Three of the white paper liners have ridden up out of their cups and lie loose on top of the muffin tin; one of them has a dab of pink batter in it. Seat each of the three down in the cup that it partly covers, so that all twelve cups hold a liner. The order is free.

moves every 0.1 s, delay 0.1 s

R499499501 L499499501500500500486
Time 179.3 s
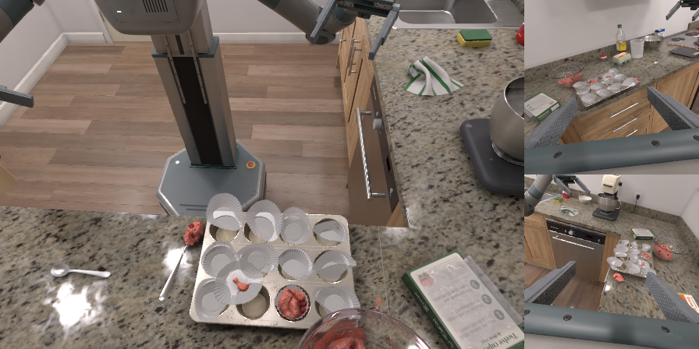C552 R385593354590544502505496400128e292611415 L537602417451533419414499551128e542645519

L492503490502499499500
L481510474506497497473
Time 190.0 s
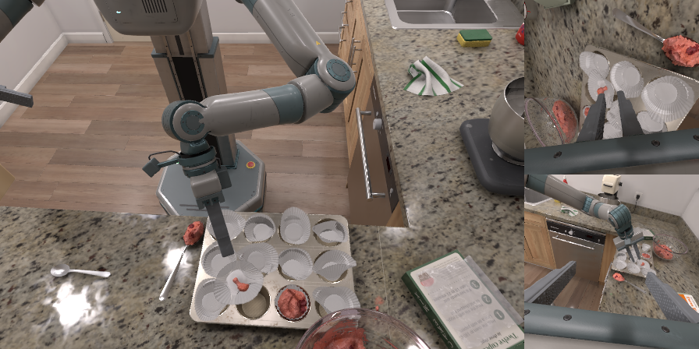C552 R385593354590544502505496400128e292611415 L472655317518583448473555579022e527616402

L502506496
hold
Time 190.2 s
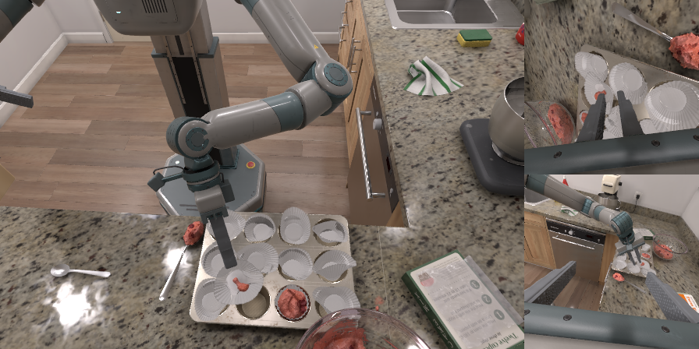C552 R385593354590544502505496400128e292611415 L473658315518583448473556579022e527616402

hold
L500499502499500500478
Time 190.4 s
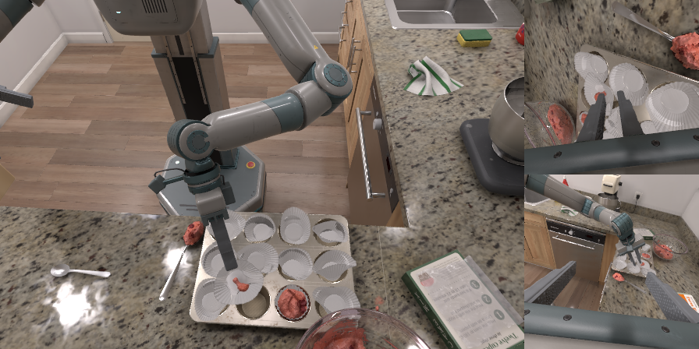C552 R385593354590544503505496400128e292611415 L473658315518583447474556579022e527616402

hold
hold
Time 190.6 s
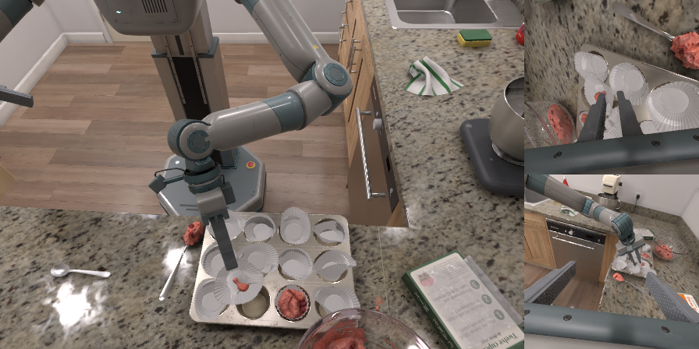C552 R385593354590544502505496400128e292611415 L473658315518583447474556579007e527616402

hold
L500496501
L500482501495500499500
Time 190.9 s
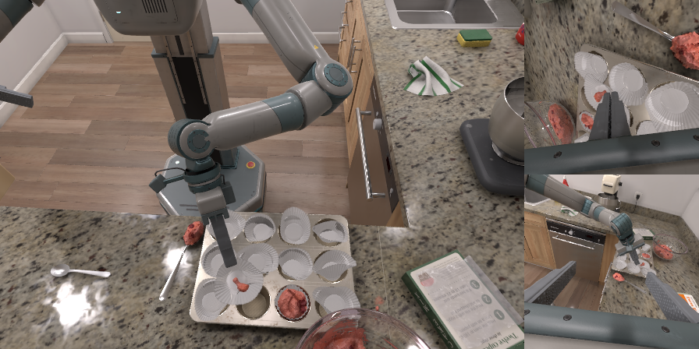C552 R385593354590544502505496400128e292611415 L473658315518583447474556578002e527617402

L500469501490500497500
L500471501491500497500
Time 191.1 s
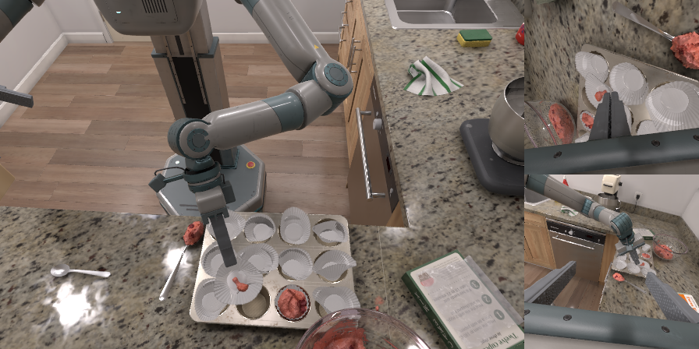C552 R385593354590544503505496400128e292611415 L473655315519581444474559577002e528615402

L499484501495500498500
hold
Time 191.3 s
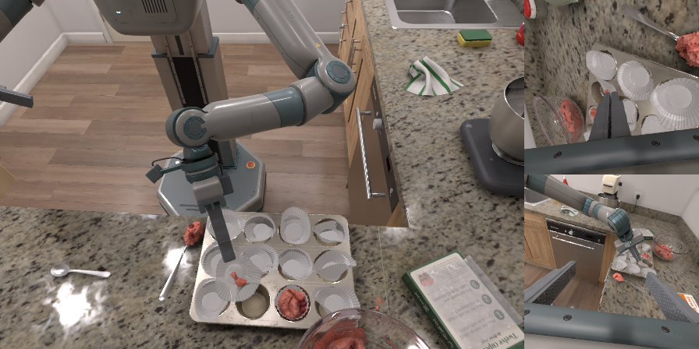C552 R385593354590544503505496400128e292611415 L473651315520578440475563573002e529615402

hold
L500499501
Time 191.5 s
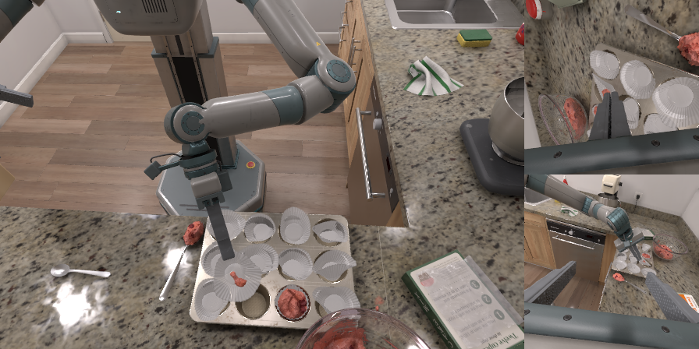C552 R385593354590544502505496400128e292611415 L473650315521577439475564573002e529615402

hold
hold
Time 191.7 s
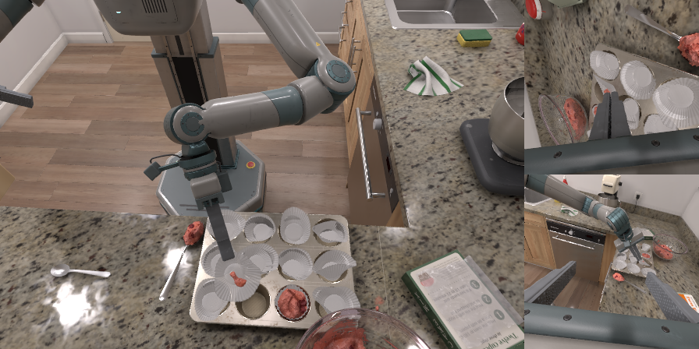C552 R385593354590544503505496400128e292611415 L473650315521577439475564573002e529615402

hold
L504498498499508500500
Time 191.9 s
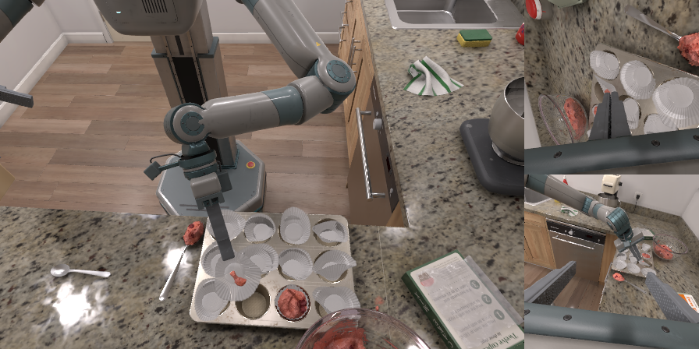C552 R385593354590544503505496400128e292611415 L473650315521577439475564573002e529615402

L508498495499516500500
L512497494499522500500
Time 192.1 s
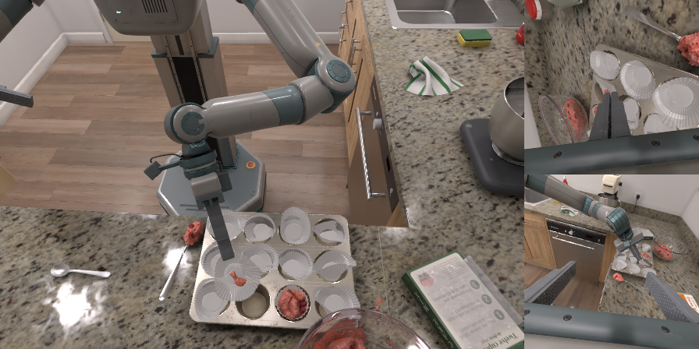C552 R385593354590544503505496400128e292611415 L473650314518577438479564574002e532614404

L512497494499524500500
L512497494499524500500
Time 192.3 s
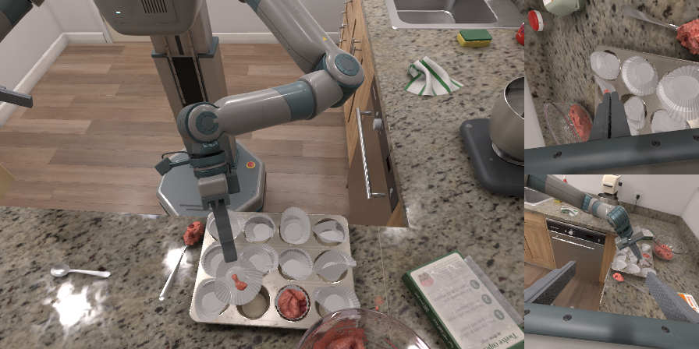C552 R385593354590544503505496400128e292611415 L475649313512576437487565575002e535612406

L511498494499524500500
L511498493499523501500
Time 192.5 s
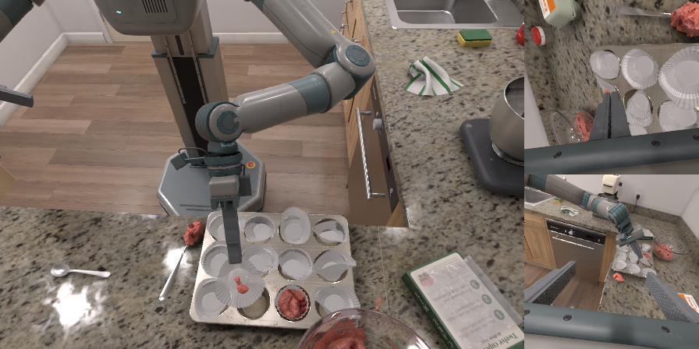C552 R385593354590544502505496400128e292611415 L478649312500576435501565576002e543609411

L510499493499523501500
L510499493500523501500
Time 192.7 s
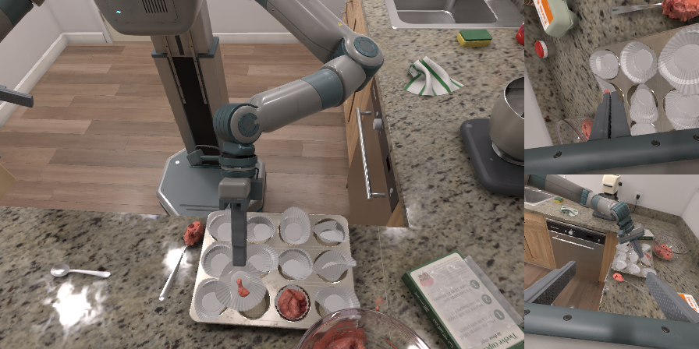C552 R385593354590544502505496400128e292611415 L479649311493576435509565575002e546608413

L510499493500524500500
L510498493500524500500
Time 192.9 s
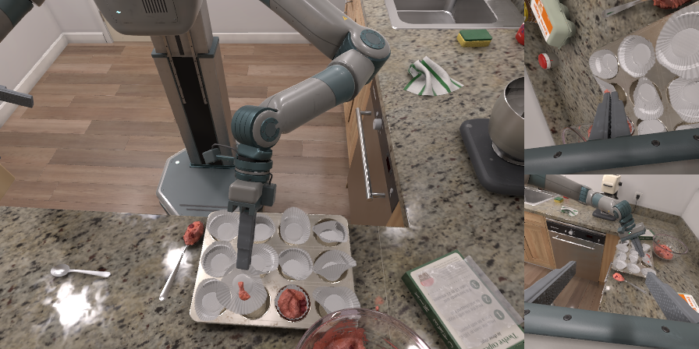C552 R385593354590544502505496400128e292611415 L481649309481576438522565573002e550604416

L510498493499524500500
L509497492499524500500
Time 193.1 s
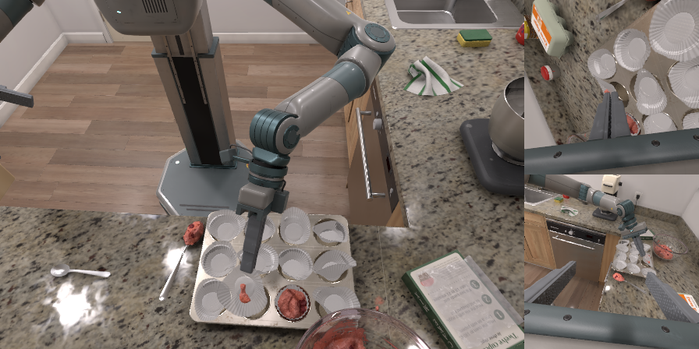C552 R385593354590544502505496400128e292611415 L483649308475576440530565570002e551603417

L509498492499523500500
L508498491500523500500
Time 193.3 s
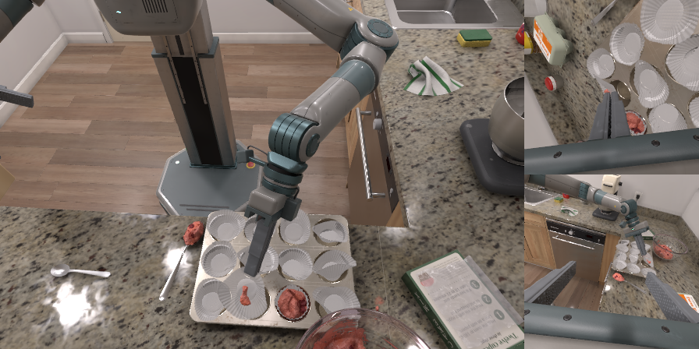C552 R385593354590544502505496400128e292611415 L485649306464576445542565563002e552601417

L507499492500523500500
L506499493500524500500
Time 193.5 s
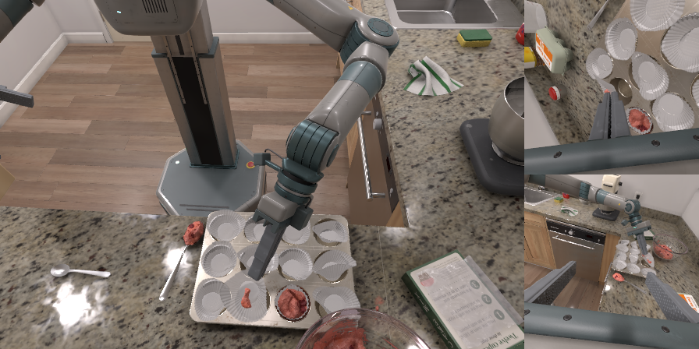C552 R385593354590544502505496400128e292611415 L487649304457576451550565557002e550601415

L505500494500524499500
L504502495500524499500
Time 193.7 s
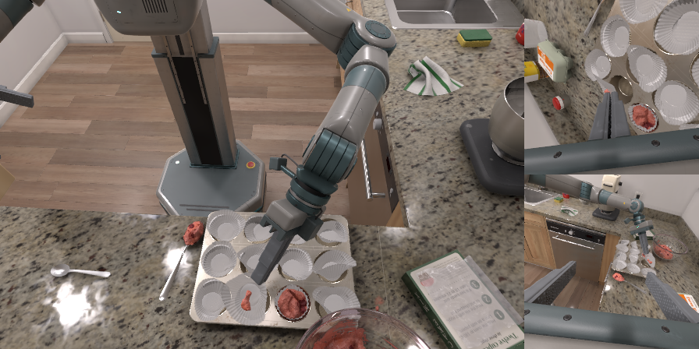C552 R385593354590544502505496400128e292611415 L488649303450576458557565549002e547601412

L503504495500524498500
L502506496500523498500
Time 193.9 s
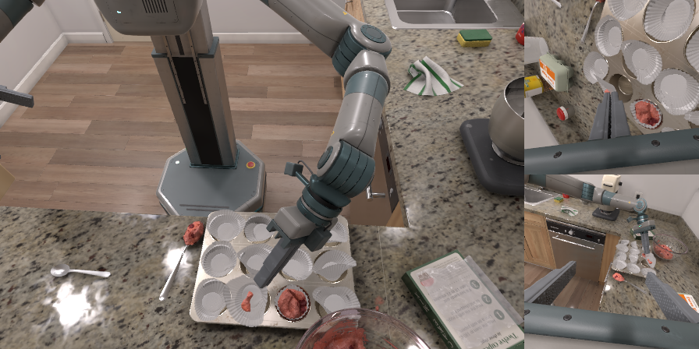C552 R385593354590544502505496400128e292611415 L489650301445576466564565541002e543601407

L501506497501522496500
L501509499503517491500
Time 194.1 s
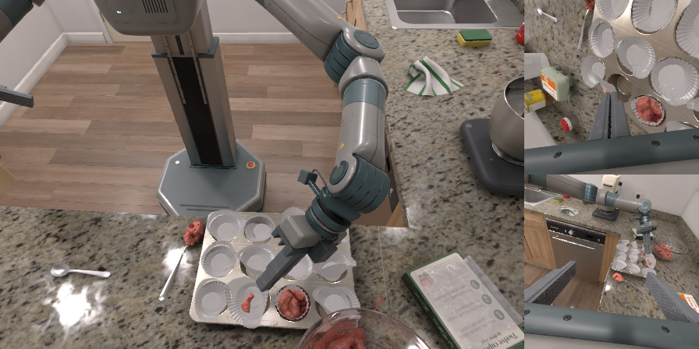C552 R385593354590544502505496400128e292611415 L490651300441576474570564531002e537600402

L500511499504513484500
L500512500505510480500
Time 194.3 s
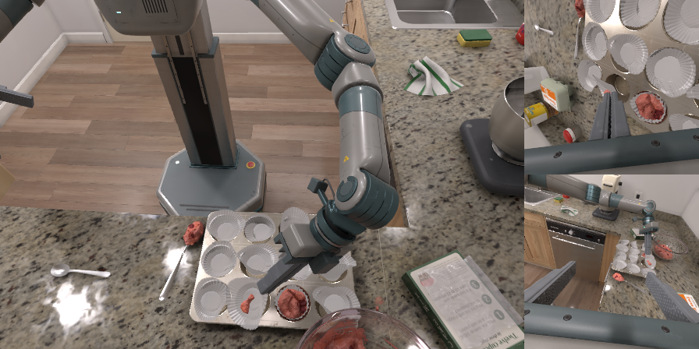C552 R385593354590544502505496400128e292611415 L490653300441579480574562525002e534599399

L500512500505509478500
L499511500506507478500
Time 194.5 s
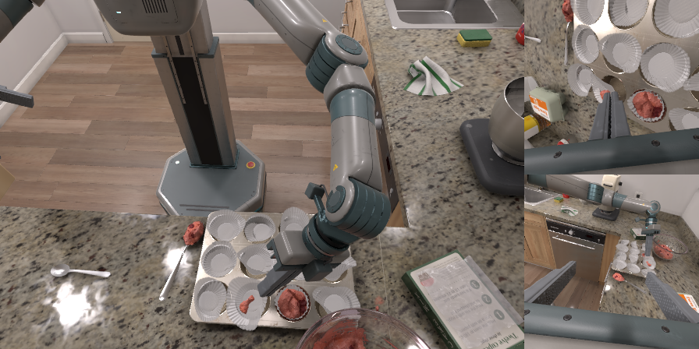C552 R385593354590544502505496400128e292611415 L490656300452587488584550521002e526595393

L498511500505505477500
L497510500504504477500
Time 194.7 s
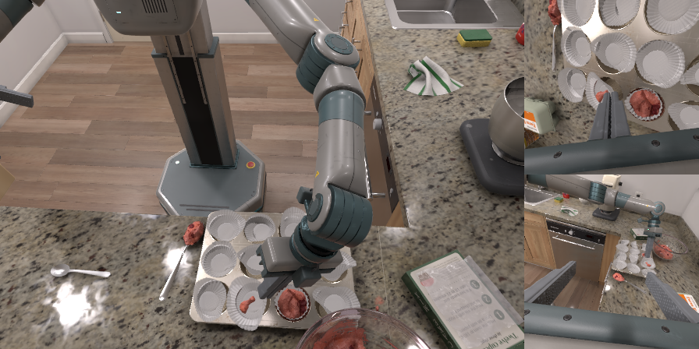C552 R385593354590544502505496400128e292611415 L490658299464593493591537519002e521592389

L496510500504504476500
L496509500504503476500
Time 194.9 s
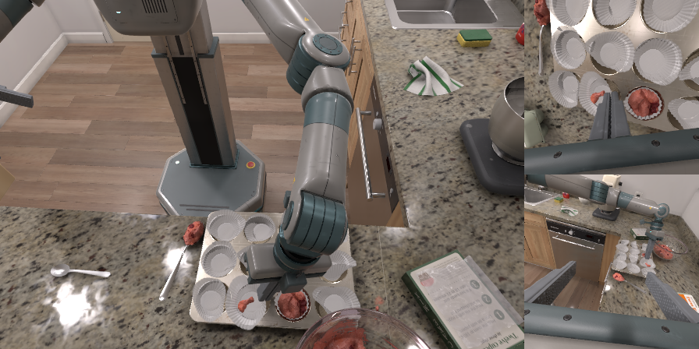C552 R385593354590544502505496400128e292611415 L489660299473596495595527518002e518591388

L495509501504502476500
L495509501504501477500
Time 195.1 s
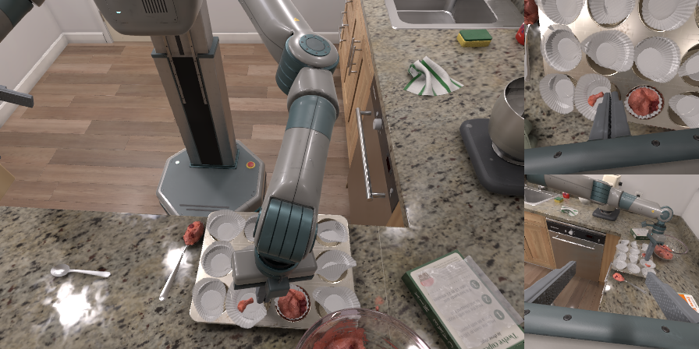C552 R385593354590544502505496400128e292611415 L489662299491600499598509516002e509589383

L496509501503501478500
L497505501502500485500
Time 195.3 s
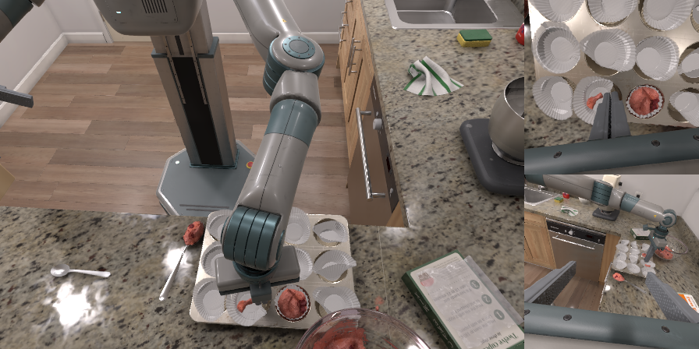C552 R385593354590544502505496400128e292611415 L488663299502600501599498515002e506589382

L499501502501500492500
hold
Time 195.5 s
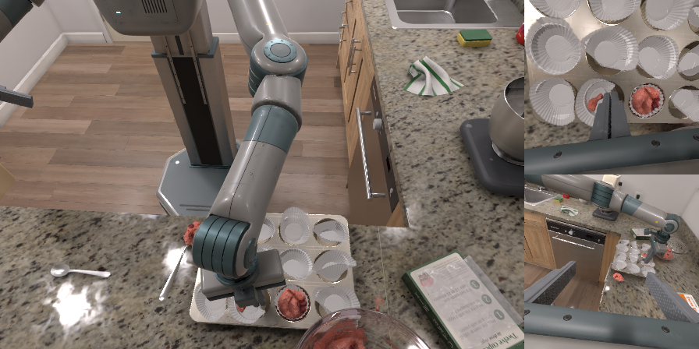C552 R385593354590544503505496400128e292611415 L487665298513599502598487515002e499589380

hold
hold
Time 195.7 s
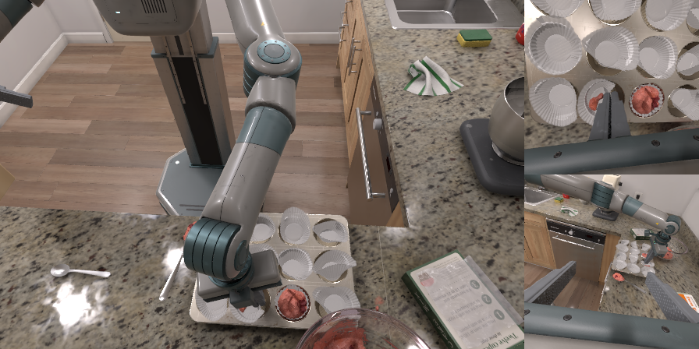C552 R385593354590544503505496400128e292611415 L487665298515599503598485515002e498588380

hold
hold
